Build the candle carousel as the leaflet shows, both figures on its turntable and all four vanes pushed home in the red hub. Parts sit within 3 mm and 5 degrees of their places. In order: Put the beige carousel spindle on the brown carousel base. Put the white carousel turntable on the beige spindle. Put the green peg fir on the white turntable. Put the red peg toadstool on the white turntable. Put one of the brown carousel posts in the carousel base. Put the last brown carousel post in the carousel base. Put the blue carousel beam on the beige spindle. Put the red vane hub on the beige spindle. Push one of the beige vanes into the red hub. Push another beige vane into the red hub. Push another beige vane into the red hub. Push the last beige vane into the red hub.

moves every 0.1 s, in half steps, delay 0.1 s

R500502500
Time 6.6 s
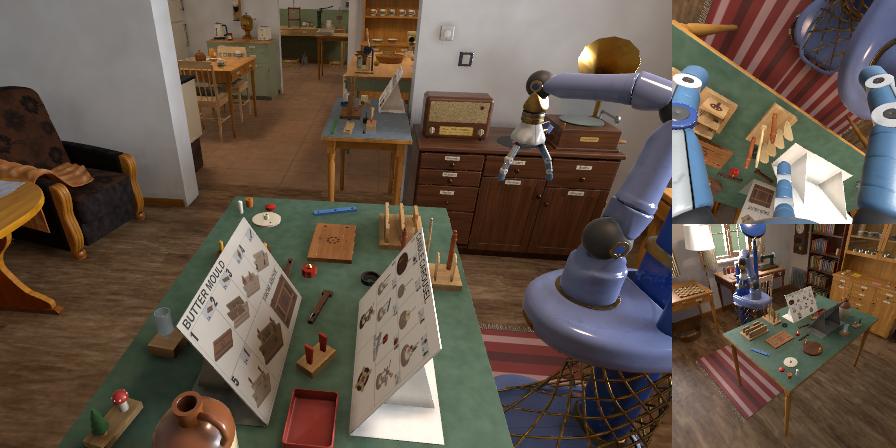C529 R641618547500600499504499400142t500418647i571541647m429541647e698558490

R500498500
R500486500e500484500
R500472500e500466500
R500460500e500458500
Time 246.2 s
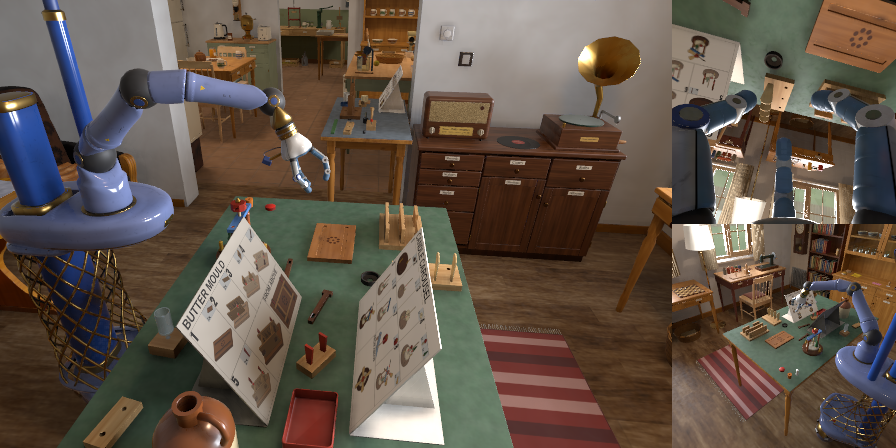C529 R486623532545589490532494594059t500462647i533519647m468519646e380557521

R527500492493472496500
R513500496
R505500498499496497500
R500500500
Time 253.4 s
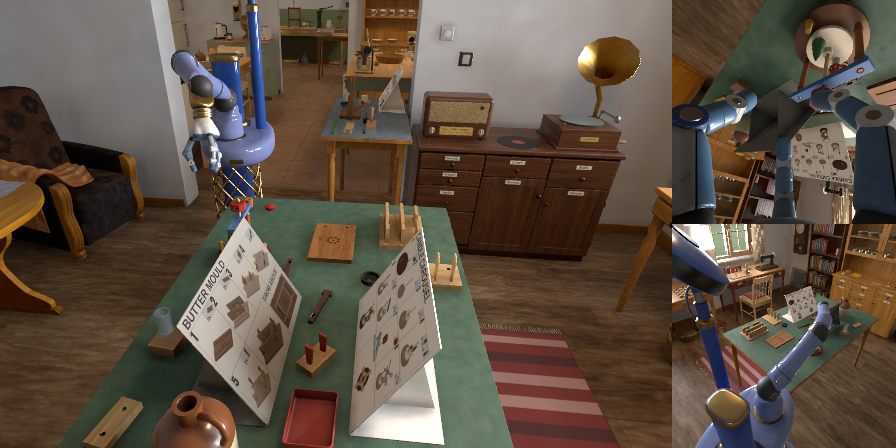C529 R397624559507587451599499514059t500462647i533519647m468519646e360563664

B501529449
B500526455
B500523460
B500519466
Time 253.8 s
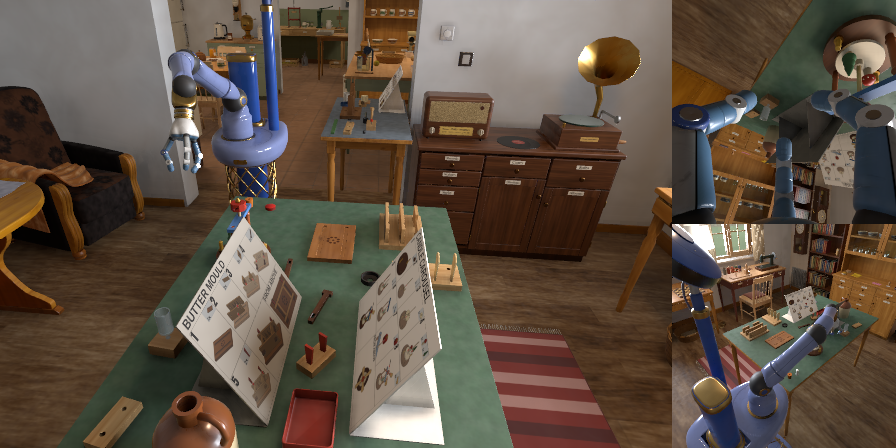C529 R380624559499587451600499497059t500462647i533519647m468519646e360563668

B500516472
B500512479
B500508486
B500505492
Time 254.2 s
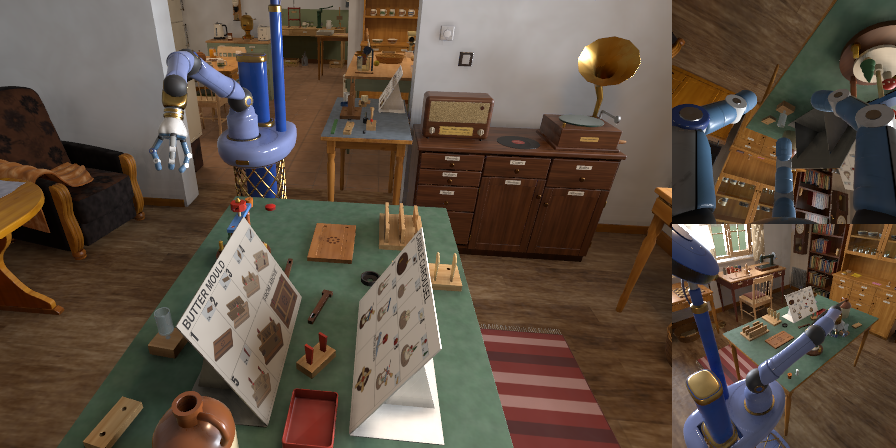C529 R371624560495587451599499489059t500462647i533519647m468519646e360563671

hold
hold
hold
hold
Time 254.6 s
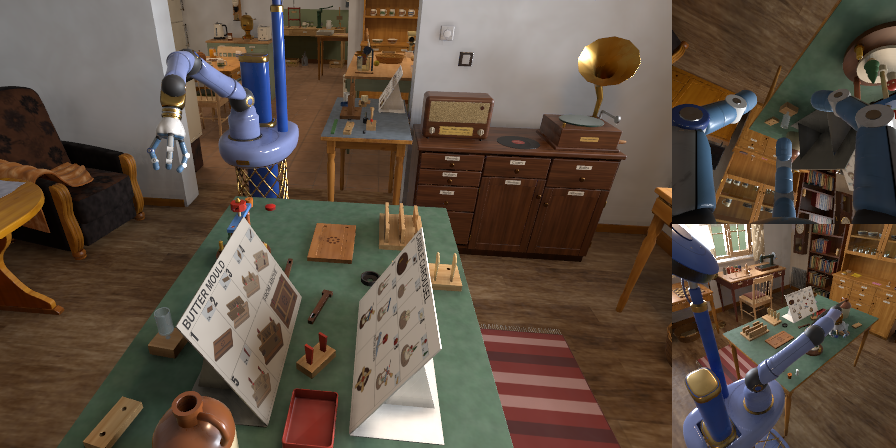C529 R369624561494587451599499487059t500462647i533519647m468519646e360563671

B500502500
B500506500
B501510500
B501514501
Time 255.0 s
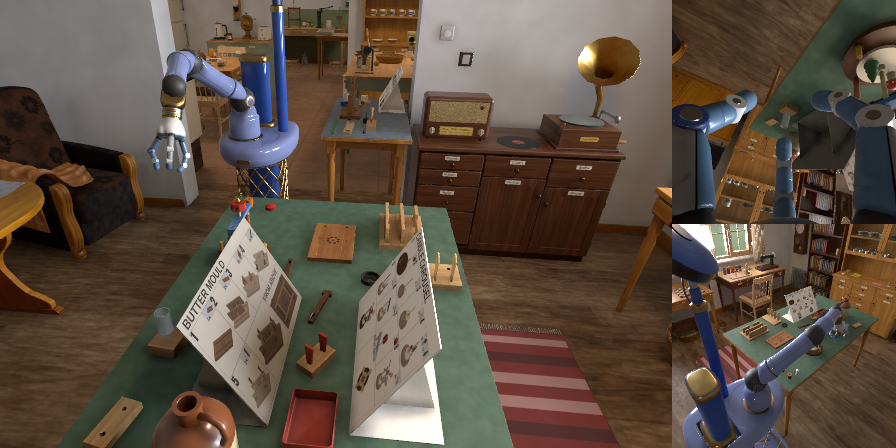C529 R370624560494587451599499487059t500462647i533519647m468519646e362563671

B501519501
B502523501
B502527501
B502531501
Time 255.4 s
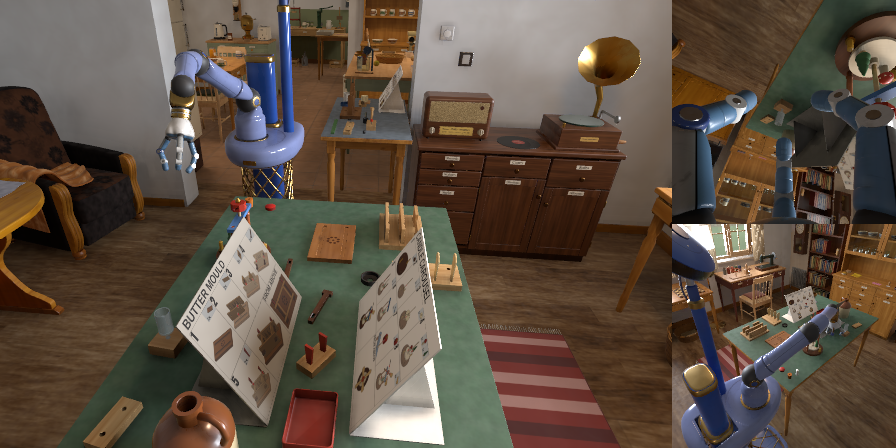C529 R379623559494587451599499487059t500462647i533519647m468519646e370563669

B503535501
B503539501
B503543501
B503545501
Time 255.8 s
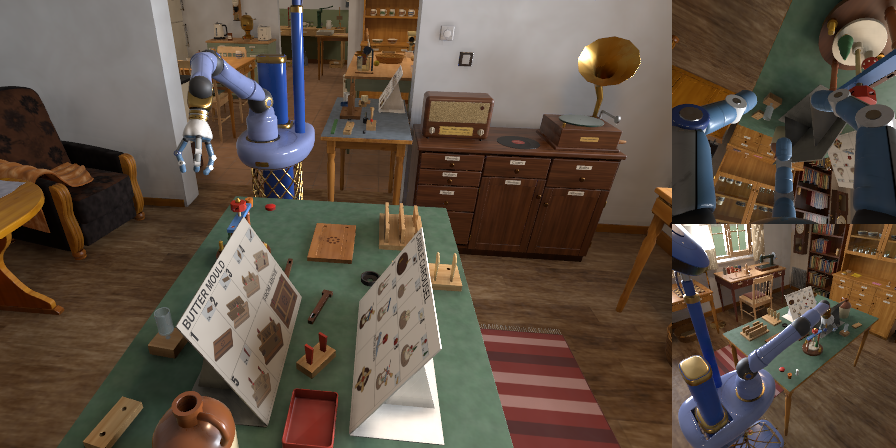C529 R394624556495587451599499488059t500462647i533519647m468519646e385563666

B503548501
B503551502
B504553502
B504555502
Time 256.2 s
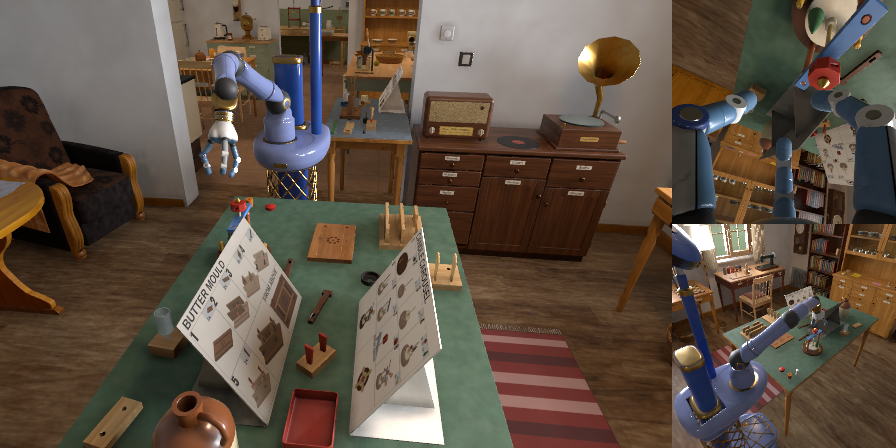C529 R416624552495587451599499488059t500462647i533519647m468519646e406563662

B504557502
B504559502
B504560502
B504560502
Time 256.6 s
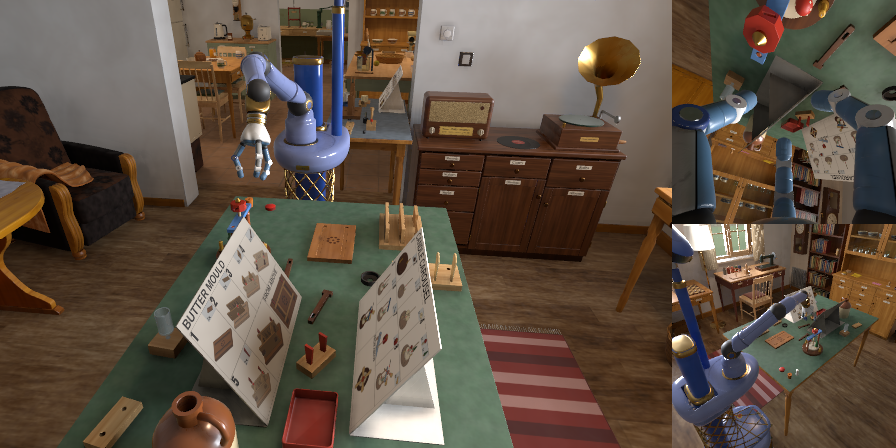C529 R442624547495587451599499489059t500462647i533519647m468519646e431563657

B504561502
B504562502
B505561501
B505560502
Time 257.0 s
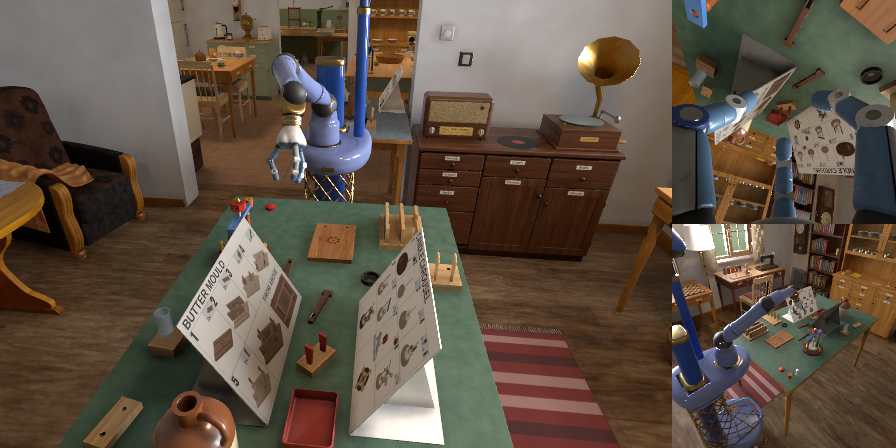C529 R470624542495587451599499489059t500462647i533519647m468519646e459563652

B504560502
B504559502
B504557502
B504555502
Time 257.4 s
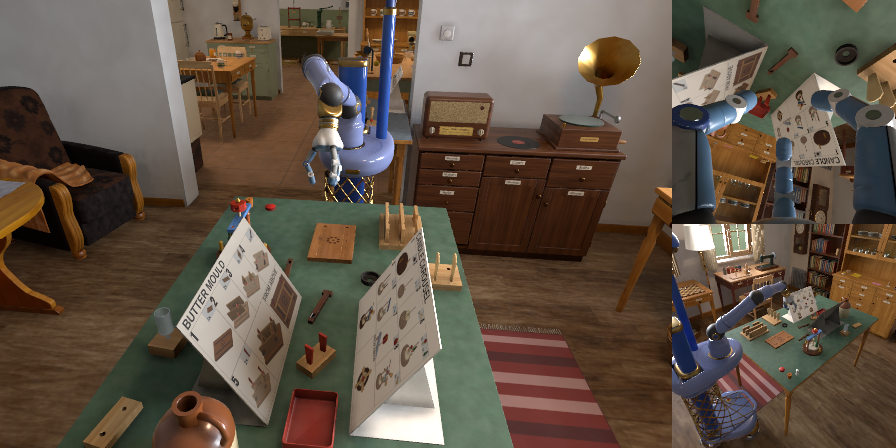C529 R497623537495587451599499490059t500462647i533519647m468519646e485563648

B504553501
B503551501
B503548502
B503546502
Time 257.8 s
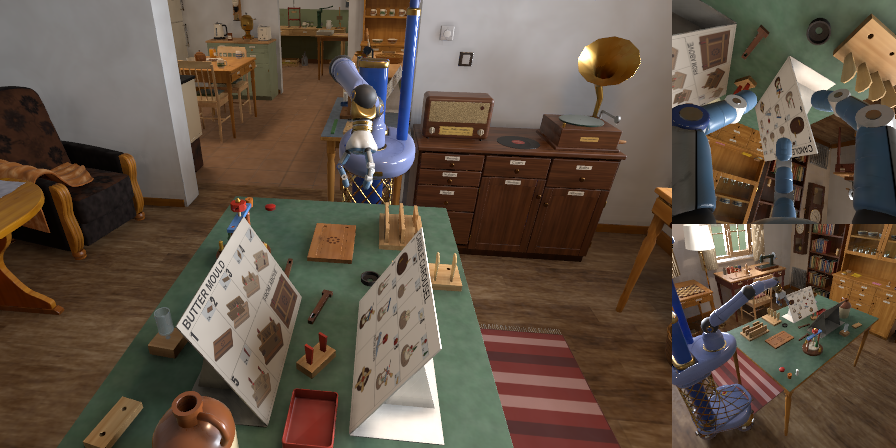C529 R521624533496587451600499490059t500462647i533519647m468519646e509563643

B504543500
B505539502
B506535502
B506532502
